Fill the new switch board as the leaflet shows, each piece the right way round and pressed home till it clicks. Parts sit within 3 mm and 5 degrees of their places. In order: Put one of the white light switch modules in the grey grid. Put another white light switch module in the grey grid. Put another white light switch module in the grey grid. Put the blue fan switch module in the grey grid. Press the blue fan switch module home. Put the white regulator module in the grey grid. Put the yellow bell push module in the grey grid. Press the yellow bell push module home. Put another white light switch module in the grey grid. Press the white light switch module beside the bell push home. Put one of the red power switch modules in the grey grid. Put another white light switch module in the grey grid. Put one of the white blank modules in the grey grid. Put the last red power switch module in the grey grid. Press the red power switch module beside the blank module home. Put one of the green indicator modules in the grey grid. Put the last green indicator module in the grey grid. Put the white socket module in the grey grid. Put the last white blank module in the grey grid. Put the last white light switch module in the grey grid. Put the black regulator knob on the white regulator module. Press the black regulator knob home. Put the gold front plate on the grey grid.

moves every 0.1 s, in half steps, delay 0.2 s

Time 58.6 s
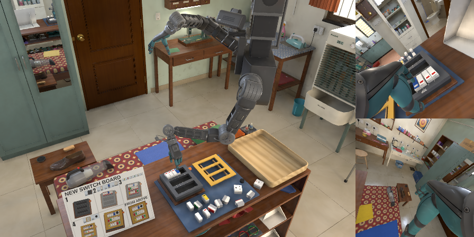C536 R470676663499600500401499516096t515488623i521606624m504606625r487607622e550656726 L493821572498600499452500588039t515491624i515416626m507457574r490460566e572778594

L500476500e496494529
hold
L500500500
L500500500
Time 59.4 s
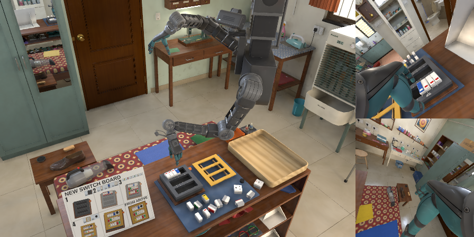C536 R470677662499600500401499516096t515488623i521606624m504606625r487607622e549656726 L493814572498600499451500587039t515491624i515416626m507457574r490460566e572777600

B509488557
B509487562
B508487559
B507489550
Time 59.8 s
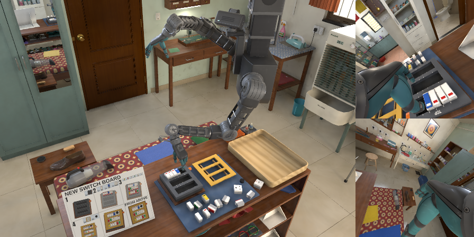C536 R466676644499600500400499500096t515488623i521606624m504606625r487607622e536656720 L504814558498600499438500579039t515491624i515416626m507457574r490460566e577777598

B504492535
B501496517
hold
hold
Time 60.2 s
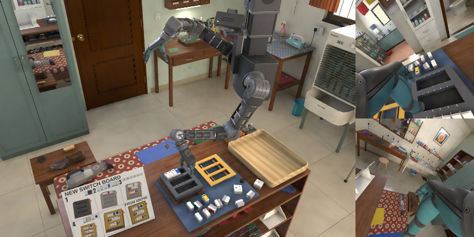C536 R467676632499600500401499489096t515488623i521606624m504606625r487607622e527656714 L513814550498600499430499571039t515491624i515416626m507457574r490460566e581777598

hold
hold
hold
hold
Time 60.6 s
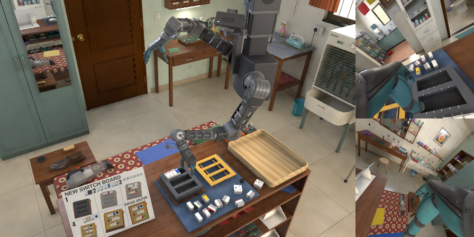C536 R467676632499600500401499489096t515488623i521606624m504606625r487607622e527656715 L513814550498600499430500572039t515491624i515416626m507457574r490460566e581777598

L516486501500508500500
L538476500500518500500
L574484498500540500500e606528472
L601498499500562500500e663526443
L615508499499574498500e692508438
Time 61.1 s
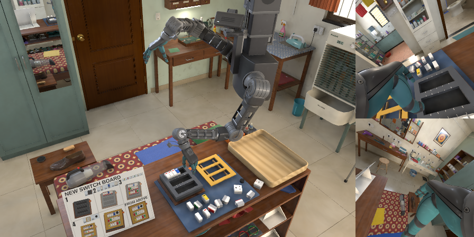C536 R466676632499600500401499489096t515488623i521606624m504606625r487607622e527656715 L516811550498600499435500576039t515491624i515416626m507457574r490460566e586779598

L608510500500576500500e692482442
L598510500500578500500e686456434
L595510499500578500500e680430432
L590512499499578498500e668404434
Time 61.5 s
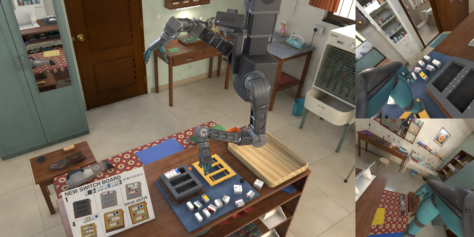C536 R466676632499600500401499489096t515488623i521606624m504606625r487607622e527656715 L541812551498600500486500599039t515491624i515416626m507457574r490460566e633778583

L587512501499576498500e653380434
L586512499500576500500e634358432
L583514498500574500500e608348433
L566512500500560500500e573378459
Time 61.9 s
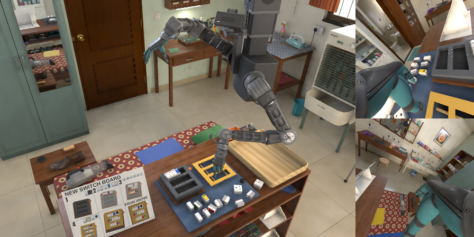C536 R467676632499600500401499489096t515488623i521606624m504606625r487607622e527656715 L560814552499600500543500590039t515491624i515416626m507457574r490460566e665753568

L549510501502546499500e555438536
L540510501502538499500e547492617
L543510502500536500500e535512649
L543510502500538500500e519510635
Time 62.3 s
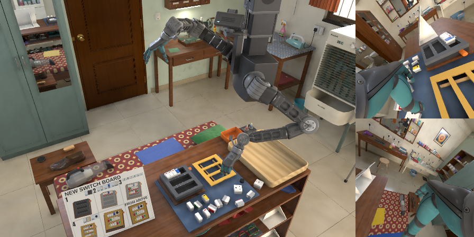C536 R467676632499600499401499489096t515488623i521606624m504606625r487607622e527656715 L571816552500600501574499568039t515491624i515416626m507457574r490460566e676738566

L544510499500540500500e507506608
L542510500500540500500e499504582
L543510502500540500500e497500559
L547510502500544500500e498498543
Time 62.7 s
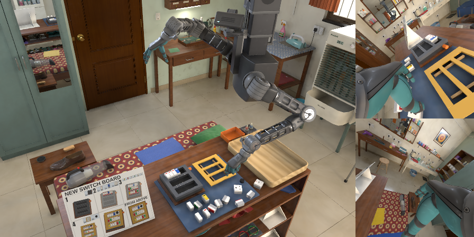C536 R467676632499600500401499489096t515488623i521606624m504606625r487607622e527656715 L582818552500600501591499542039t515491624i515416626m507457574r490460566e681740598

L556514502500548500500e498498529
L559514503500552500500e501498515
L571518504500562500500e502496504
L586522504500572500500e502496490
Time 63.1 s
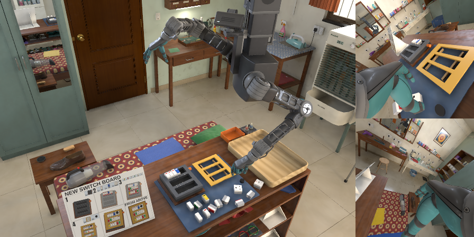C536 R467677632499600500401499489096t515488623i521606624m504606625r487607622e527656714 L592821552500600500599500511039t515491624i515416626m507457574r490460566e680739605

L598530502499576503500e504498480
L600534501501574502500e504500471
L585534502500560500500e502500472
L563528501500542500500e500500478
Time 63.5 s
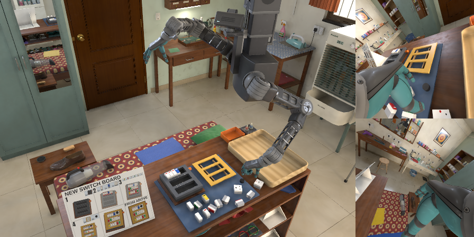C536 R467677632499600500401499489096t515488623i521606624m504606625r487607622e527656715 L608825553500600500595500467039t515491624i515416626m507457574r490460566e681738603

L537520503499522498500
L515508499501508497500
L503502501
hold
